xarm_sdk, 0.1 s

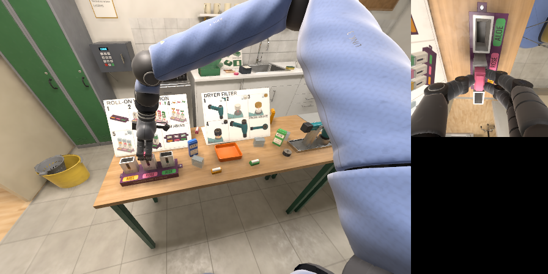R 597 182 126, -4 26 -96, -100 -5 2, 17, tips 0 -20 176, 15 19 178, -15 20 178. Base. Head -8 39. Camera 141 -15 559, 77 -11 -63, -15 -99 0
arm.set_servo_cartesian([596.5, 181.8, 125.6, 178.6, 15.3, -87.5])
arm.set_gripper_position(93)
arm.move_thumb(0.0, -19.9, 176.2)
arm.move_index(15.2, 18.9, 177.9)
arm.move_middle(-15.2, 19.5, 177.8)
base.move(0.0, 0.0, 0.0)
head.move(-8.3, 38.9)

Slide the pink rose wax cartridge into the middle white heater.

arm.set_servo_cartesian([596.5, 181.0, 124.7, 178.6, 15.3, -87.5])
arm.set_gripper_position(99)
arm.move_thumb(0.0, -21.1, 176.3)
arm.move_index(15.2, 20.0, 177.9)
arm.move_middle(-15.2, 21.6, 177.8)
base.move(0.0, -0.1, 0.0)
